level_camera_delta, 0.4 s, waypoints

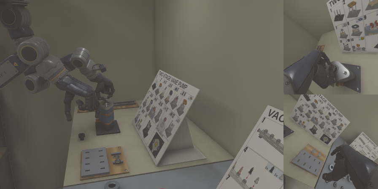R -189 257 677, 0 100 0, 97 0 23, 47, tips 15 5 125, 15 89 125, 6 43 74, -10 40 66, -22 39 60. L -177 316 1037, 0 100 -1, -60 -1 -80, 11, tips 17 -28 107, 18 -64 108, 6 -45 64, -10 -43 57, -22 -42 51. Base. Camera 1308, -1 27 96, 100 2 0

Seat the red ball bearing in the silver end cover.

R501500500500500500501t500500500i500501500m500500500r500500499l500500500 L501511500500500500489t500495497i501507497m500500500r500500500l500500500 B500500500
